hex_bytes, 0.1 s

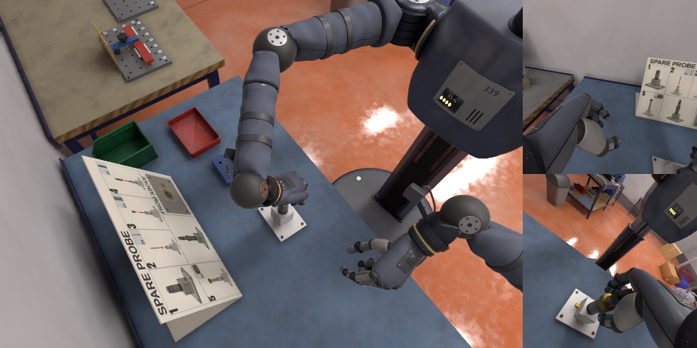R 49 760 342, 0 100 1, 83 0 55, 37, tips 15 21 125, 24 72 125, 7 73 125, -10 41 63, -22 40 57. L 169 669 163, -56 79 27, 43 0 90, 15, tips 15 -26 125, 15 -67 125, 6 -44 75, -10 -40 66, -21 -39 60. Base. Camera 1723, -1 88 47, 100 1 0

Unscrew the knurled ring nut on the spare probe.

80080080080A7FCAA79DD800800800800800800800800800800800800800800800800800800800800800DA7800800800800800800800800800800800800800800800800800800
